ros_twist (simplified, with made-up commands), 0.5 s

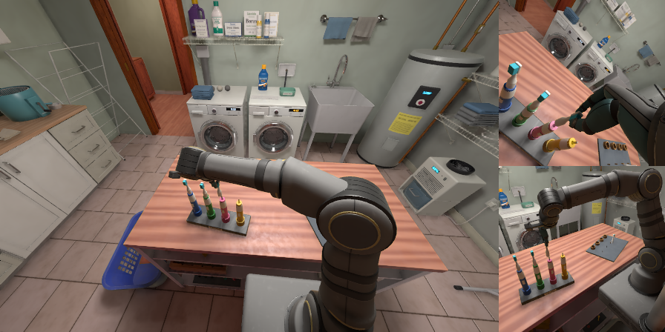R 391 312 285, 0 -1 -100, 99 -14 0, 4, tips 13 28 105, 14 50 105, 5 38 53. Base. Camera 22 167 724, 73 6 -68, 9 -100 0

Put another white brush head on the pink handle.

twist: {linear: {x: 0.000, y: -0.004, z: -0.007}, angular: {x: 0.01, y: 0.02, z: 0.02}}
gripper: {position: 0.000}
thumb: {thumb_x: 0.000, thumb_y: 0.000, thumb_z: 0.000}
index: {index_x: 0.000, index_y: 0.000, index_z: 0.000}
middle: {middle_x: 0.000, middle_y: 0.000, middle_z: 0.000}
cmd_vel: {linear: {x: 0.000, y: 0.000}, angular: {z: 0.000}}
